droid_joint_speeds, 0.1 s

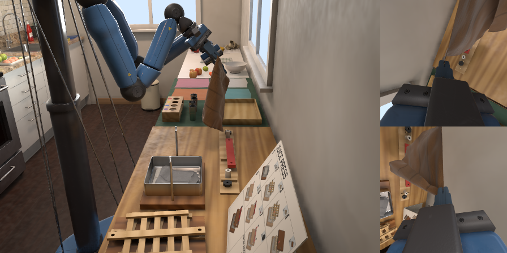R joints -22 12 139 -18 -109 -96, 510 -111 436, 69 -3 -72, 70 29 66, 1. L joints -6 13 110 25 -88 -84, 589 69 318, 47 -47 -74, -85 -2 -53, 2. Torso joints 842. Base. Camera 232 -1426 709, 12 91 -40, 99 -14 -3

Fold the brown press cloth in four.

[0.00, -0.08, -0.08, -0.07, 0.09, -0.61, 1.00, -0.10, -0.04, 0.36, -0.47, -0.23, -0.01, 1.00, 0.000, 0.000, 0.000, 0.00]
